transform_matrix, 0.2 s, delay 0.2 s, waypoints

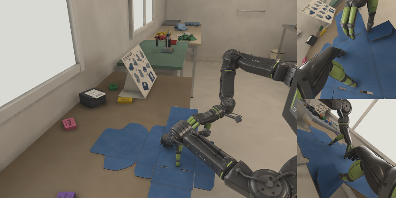R 474 -39 841, 42 31 -85, 69 50 52, 62, tips 15 9 124, 21 85 126, 4 85 125, -12 86 122, -28 87 109. L 556 62 814, 3 -2 -100, -33 94 -3, 96, tips 15 13 123, 21 -106 124, 4 -109 125, -13 -107 121, -28 -103 103. Base. Camera 530 797 1435, 16 -88 -44, -98 -18 0
right matrix: -0.586 0.692 0.422 0.474 0.810 0.497 0.309 -0.039 0.004 0.523 -0.852 0.841; gripper: 0.062; thumb: 0.015 0.009 0.124; index: 0.021 0.085 0.126; middle: 0.004 0.085 0.125; ring: -0.012 0.086 0.122; little: -0.028 0.087 0.109
left matrix: -0.944 -0.329 0.026 0.556 -0.330 0.944 -0.024 0.062 -0.017 -0.032 -0.999 0.814; gripper: 0.096; thumb: 0.015 0.013 0.123; index: 0.021 -0.106 0.124; middle: 0.004 -0.109 0.125; ring: -0.013 -0.107 0.121; little: -0.028 -0.103 0.103
base: 0.000 0.000 0.000

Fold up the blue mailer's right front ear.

right matrix: -0.641 0.614 0.460 0.458 0.767 0.508 0.391 -0.063 0.007 0.604 -0.797 0.881; gripper: 0.068; thumb: 0.014 0.005 0.124; middle: 0.004 0.086 0.125
left matrix: -0.942 -0.336 0.011 0.552 -0.336 0.942 -0.025 0.064 -0.002 -0.027 -1.000 0.802; gripper: 0.089; thumb: 0.026 0.001 0.126; middle: 0.005 -0.100 0.127; little: -0.028 -0.105 0.102
base: -0.001 0.000 0.000
